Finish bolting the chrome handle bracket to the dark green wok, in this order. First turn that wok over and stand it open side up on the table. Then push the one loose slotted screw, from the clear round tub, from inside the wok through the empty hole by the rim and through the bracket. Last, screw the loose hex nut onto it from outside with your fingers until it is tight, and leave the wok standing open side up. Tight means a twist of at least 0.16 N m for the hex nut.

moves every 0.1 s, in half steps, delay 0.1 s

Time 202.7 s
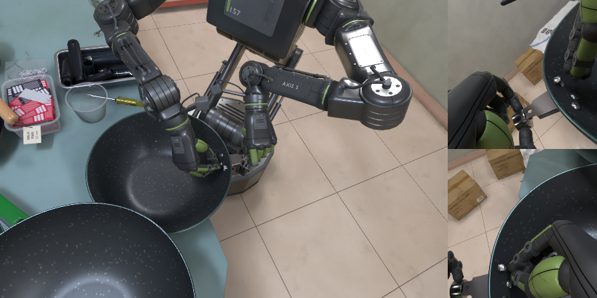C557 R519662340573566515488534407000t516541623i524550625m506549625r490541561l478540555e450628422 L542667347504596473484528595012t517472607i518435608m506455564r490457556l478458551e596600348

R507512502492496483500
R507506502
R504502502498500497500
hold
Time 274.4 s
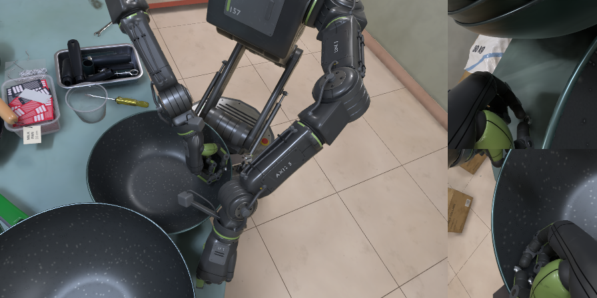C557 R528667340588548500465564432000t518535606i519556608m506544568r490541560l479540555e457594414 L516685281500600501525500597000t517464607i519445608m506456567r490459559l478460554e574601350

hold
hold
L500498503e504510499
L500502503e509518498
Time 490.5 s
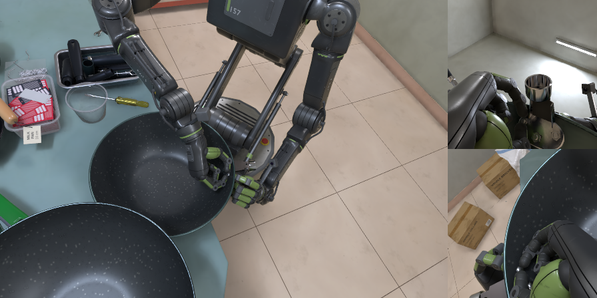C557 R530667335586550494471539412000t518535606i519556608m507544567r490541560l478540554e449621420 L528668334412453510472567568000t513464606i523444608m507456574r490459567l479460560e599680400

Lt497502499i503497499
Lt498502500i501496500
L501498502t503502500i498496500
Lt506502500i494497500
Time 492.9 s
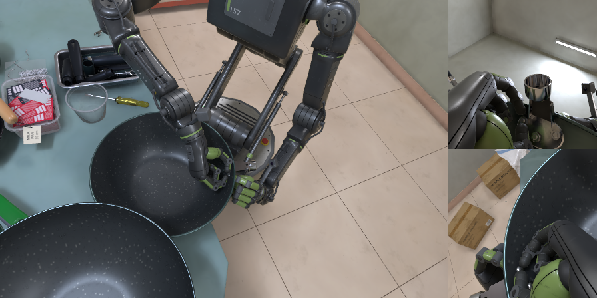C557 R530667335586550494471539412000t518535606i519556608m507544567r490541560l478540554e450621420 L528667334412453510472567568004t515467605i521440608m507456574r490459567l479460560e599680400

Lt503500500i498500500
Lt502498500i499502500
Lt500497499i500505499
Lt500494499i501507499
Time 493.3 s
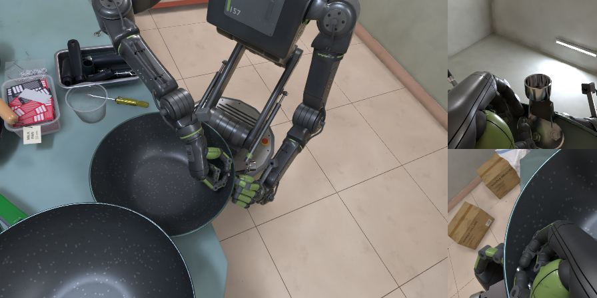C557 R530667335586550494471539412000t518535606i519556608m507544567r490541560l478540554e450621420 L528667334412453510472567568004t518467606i518439608m507456574r490459567l479460560e599680400

Lt499495499i501506499
hold
hold
hold
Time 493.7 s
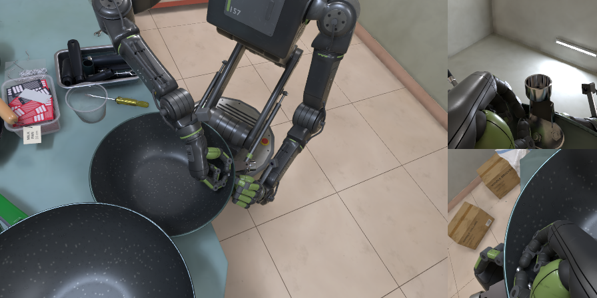C557 R530667335586550494471539412000t518535606i519556608m507544567r490541560l478540554e450621420 L529668334412453510472567568000t518464606i519443608m507456574r490459567l479460560e599680400

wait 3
Lt499496498
hold
Lt499501500i500500499
Lt500502499i501497499
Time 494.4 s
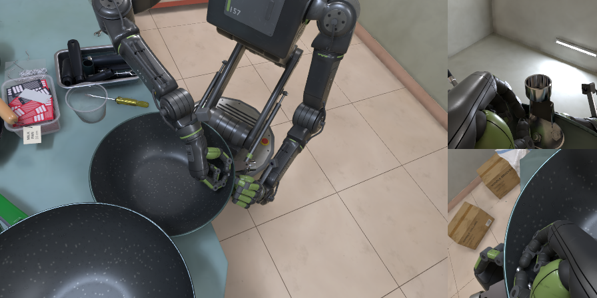C557 R530667335586550494471539412000t518535606i519556608m507544567r490541560l478540554e450621420 L529668334412453510472567568000t517464606i519443608m507456574r490459567l479460560e599680400

Lt500503500i501495500
hold
Lt501501500i499498500
hold
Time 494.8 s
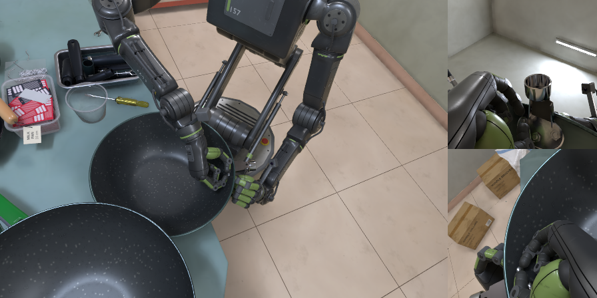C557 R530667335586550494471539412000t518535606i519556608m507544567r490541560l478540554e450621420 L528667334412453510472567568005t517467606i520439608m507456574r490459567l479460560e599680400

Lt502500500
Li499501500
Lt500498500i500504500
Lt500495499i501507499
Lt500494499i501507499
Lt499496499
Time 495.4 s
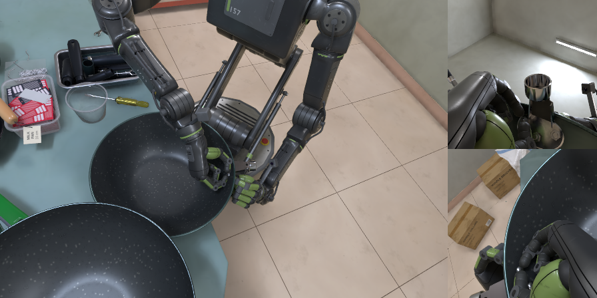C557 R530667335586550494471539412000t518535606i519556608m507544567r490541560l478540554e450621420 L528667334412453510472567568001t519465606i519443607m507456574r490459567l479460560e599680400

hold
hold
hold
hold
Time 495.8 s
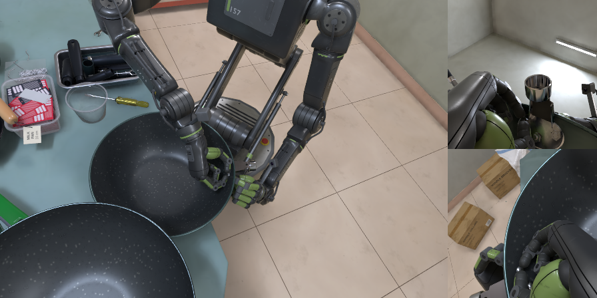C557 R530667335586550494471539412000t518535606i519556608m507544567r490541560l478540554e450621420 L529668334412453510472567568000t518464606i519443608m507456574r490459567l479460560e599680400

hold
hold
hold
hold
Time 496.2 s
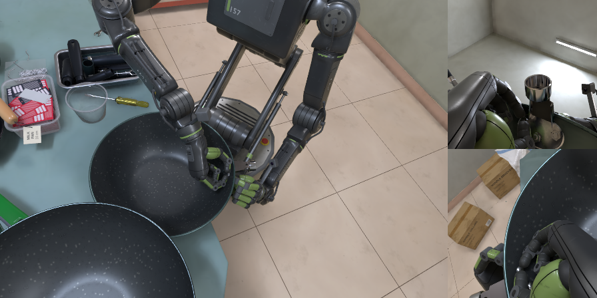C557 R530667335586550494471539412000t518535606i519556608m507544567r490541560l478540554e450621420 L529668334412453510472567568000t518464606i519443608m507456574r490459567l479460560e599680400

Lt500499499i501502499
Lt500501499i500498499
Lt500503499i500495499
L500498503
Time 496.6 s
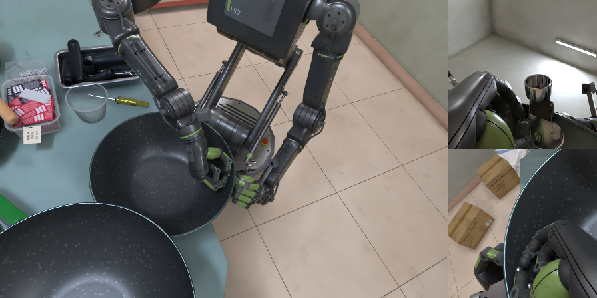C557 R530667335586550494471539412000t518535606i519556608m507544567r490541560l478540554e450621420 L528668334412453510472567568001t518465606i519443607m507456574r490459567l479460560e599680400

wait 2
Lt499500500
Lt500500501
hold
Lt500501501i499499501m499501500r500501499l500501499
hold
Lt500495500i500504500
hold
Lt500496500i501505500
